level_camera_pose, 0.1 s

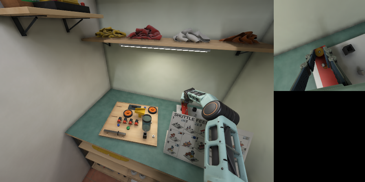R 474 647 766, 29 77 57, 90 0 -45, 28. Base. Camera 755, 0 56 83, 100 0 0
R619662442529577557590500455028 B500500500

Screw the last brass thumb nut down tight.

R618662442528577557589500455037
